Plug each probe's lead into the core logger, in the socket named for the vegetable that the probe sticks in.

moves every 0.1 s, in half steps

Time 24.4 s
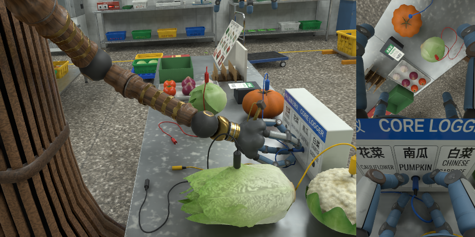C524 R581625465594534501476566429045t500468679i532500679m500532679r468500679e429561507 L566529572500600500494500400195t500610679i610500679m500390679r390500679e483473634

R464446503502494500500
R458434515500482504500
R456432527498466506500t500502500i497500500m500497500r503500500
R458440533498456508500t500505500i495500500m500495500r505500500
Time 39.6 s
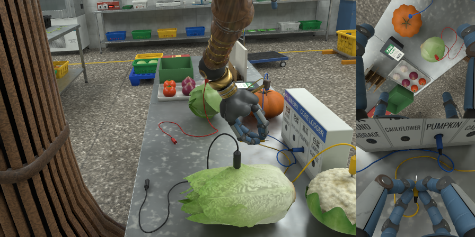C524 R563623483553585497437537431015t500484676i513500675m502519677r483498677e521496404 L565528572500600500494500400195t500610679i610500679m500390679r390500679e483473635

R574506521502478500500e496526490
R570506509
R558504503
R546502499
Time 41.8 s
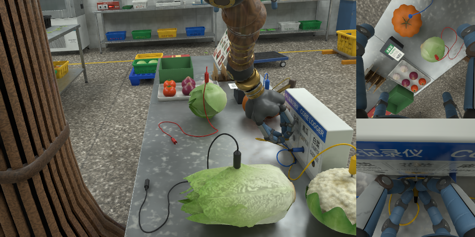C524 R583624486553585501442538428015t500484676i513500675m502519677r483498677e521500406 L565529572500600500494500400195t500610679i610500679m500390679r390500679e483473635

R506498498
R504498498
R504498498
hold
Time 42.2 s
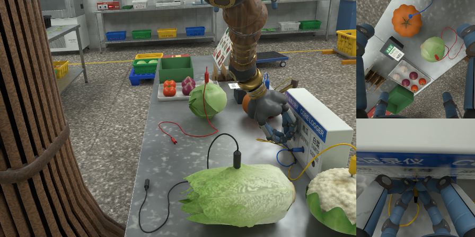C524 R584624486553585502442537427015t500484676i513500675m502519677r483498677e521500406 L565529572500600500494500400195t500610679i610500679m500390679r390500679e483473635

hold
hold
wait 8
Rt500505497i492500495m498489494r510502494
Rt500515491i478500486m498475485r524502484
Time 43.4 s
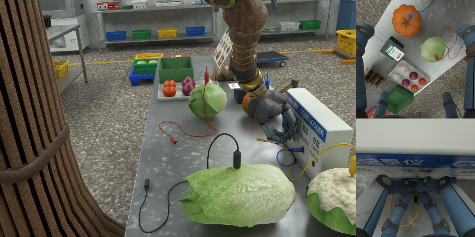C524 R584624486553585502442537427011t500487675i511500674m502517676r484497676e521500406 L565529572500600500494500400195t500610679i610500679m500390679r390500679e483473635

Rt500524483i467500473m498463471r537502471
Rt500518487i473499479m497469477r531503476
Rt500511492i482499487m497477484r523504484
Rt500504496i490499494m496485490r515505490
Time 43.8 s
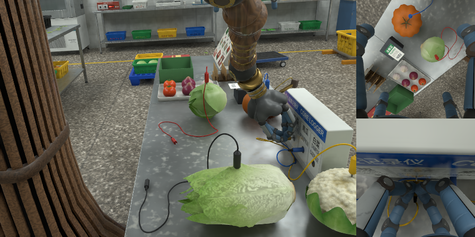C524 R584624486553585502442537427005t500490673i507502671m503515675r486496674e521500406 L565529572500600500494500400195t500610679i610500679m500390679r390500679e483473635

Rt500499500i498500499m496493496r507505496
Rt500493503i507500504m496502501r498505501
Rt500492504i510501505m496505502r495505502
hold
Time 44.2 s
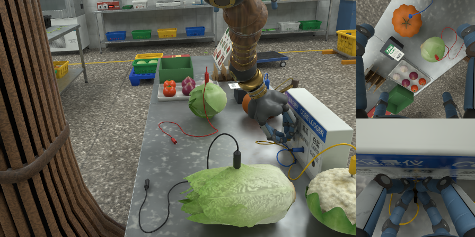C524 R584624486553585502442537427017t500482676i514502675m500519676r482500676e521500406 L565529572500600500494500400195t500610679i610500679m500390679r390500679e483473635

Rt500506497i492500496m499490494r511502494
Rt500520488i473499481m500472481r528500481
Rt500527480i463499469m500463470r537500470
Rt500490506i512500507m500512507r488500507
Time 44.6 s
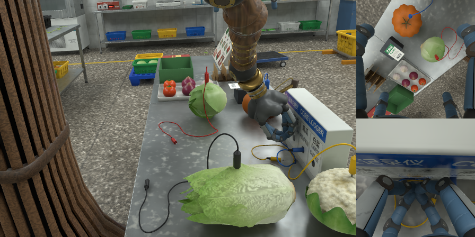C524 R584624486553585502442537427002t500489673i508501671m499511672r491500671e521500406 L565529572500600500494500400195t500610679i610500679m500390679r390500679e483473635

Rt500492506i509500508m500509508r491500508
Rm500508507r491499507
Rt500500502i501499503m500501503r499500503
Rt500503500i496499500m500496500r503500500
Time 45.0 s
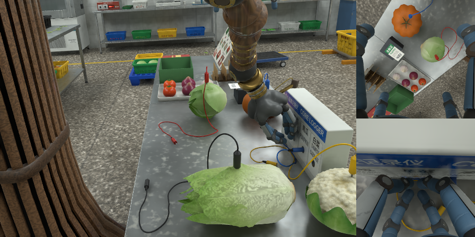C524 R584624486553585502442537427018t500482679i516500679m499519680r483500679e521500406 L565529572500600500494500400195t500610679i610500679m500390679r390500679e483473635

Rt500504500i495500500m500495500r505500500
Rt500504500i495500500m500494500r505500500
Rt500504500i495500499m501494499r505500500
Rt500505500i494500499m501493499r506500500
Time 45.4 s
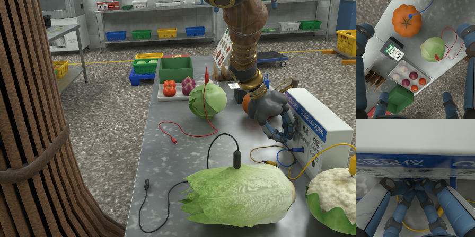C524 R584624486553585502442537427007t500487679i511500680m499513680r488500680e521500406 L565529572500600500494500400195t500610679i610500679m500390679r390500679e483473635

Rt500505500i494500499m501493499r506500499
Rt500506499m501493499r506500499
Rt500504498i495500497m500495497r505500497
Rt500507496i491500495m500491495r510500495
Ri490500495m500491495
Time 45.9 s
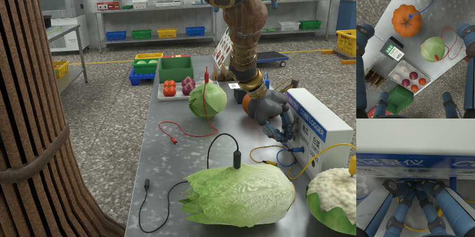C524 R584624486553585502442537427004t500488680i510500680m500512681r489500680e521500406 L565529572500600500494500400195t500610679i610500679m500390679r390500679e483473635

R500500498
R502500498t500506497i491500496r509500496
R504500498i492500496r508500496
hold
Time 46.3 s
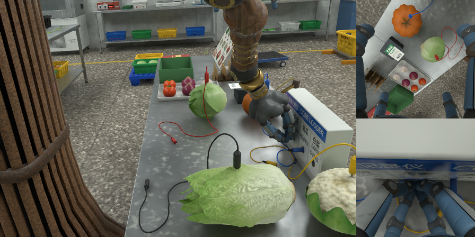C524 R585625486553585502442537428004t500488680i510500681m499512681r490500681e521500407 L565529572500600500494500400195t500610679i610500679m500390679r390500679e483473635

R500498498t500505497
R500498498
Rr508501496
Rm499492496
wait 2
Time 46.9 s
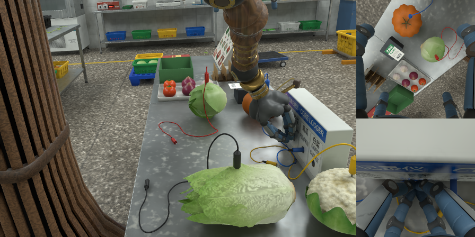C524 R586625486553585502442537427005t500488680i510500681m499512681r490500681e521500407 L565529572500600500494500400195t500610679i610500679m500390679r390500679e483473635

R498496498500500496500t500504497i494500496m500493496r506500496
R498494498500500490500t500496499i503500498m500502498r497500498
R496496498500502480500t500486500i515501499m500513499r486500499
R492498498502502468500t500483499i520501499m500518499r481500499
